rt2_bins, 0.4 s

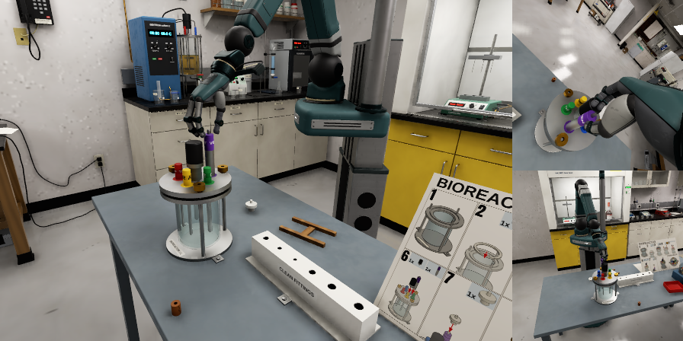R 383 377 308, 0 1 -100, 68 73 1, 33, tips 15 24 124, 24 70 125, 7 75 126. Base. Camera 206 1105 478, 7 -93 -35, -100 -8 1

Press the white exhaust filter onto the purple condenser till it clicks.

0 128 128 173 128 128 128 171 128 128 128 128 128 128 127 125 128 128 128 128
